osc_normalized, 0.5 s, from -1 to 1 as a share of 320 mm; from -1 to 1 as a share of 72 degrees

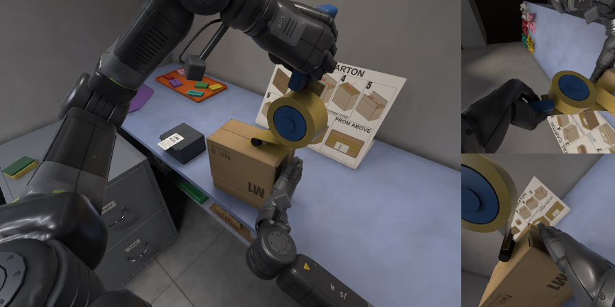R 452 214 946, 50 86 -8, 85 -51 -16, 29, tips 56 104 74, 27 143 97, 4 153 102, -18 145 97, -41 125 83. L 483 167 1195, 78 5 -62, 5 99 14, 14, tips 17 -31 125, 17 -62 125, 3 -59 125, -12 -52 121, -27 -59 109. Base. Head 35 40. Camera 94 51 1359, 59 44 -68, 57 -82 -4

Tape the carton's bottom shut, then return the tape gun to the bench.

[0.000, 0.000, 0.000, 0.000, 0.000, 0.000, 0.39, 0.000, 0.000, 0.000, 0.000, 0.000, 0.000, 0.000, 0.000, 0.000, 0.000, 0.000, 0.000, 0.000, 0.000, 0.000, -0.001, 0.144, 0.000, 0.000, 0.000, 0.000, 1.00, 0.000, 0.000, 0.000, 0.003, -0.004, 0.003, 0.000, 0.000, 0.000, 0.000, 0.000, 0.000, -0.003, -0.003, -0.001, 0.000, 0.000, 0.000, 0.000, 0.000]
